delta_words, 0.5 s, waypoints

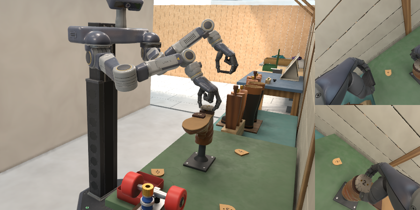R 242 333 1159, 1 100 -1, 88 -1 -47, 50, tips 15 14 125, 24 79 126, 7 79 125, -10 41 61, -21 41 55. L 345 194 1331, 1 100 -1, -88 1 47, 44, tips 14 -18 124, 24 -77 125, 6 -78 125, -10 -43 56, -22 -42 51. Base. Camera 599, 1 28 96, 100 -4 0

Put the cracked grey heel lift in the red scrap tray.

R left 24 up 36 near 13 cw 5 close 15t501517497i499490499m500490498r500501496l500500497 L up 1 away 1 close 15t505459485i497522495m499521494r500500500l500500500 B500500500
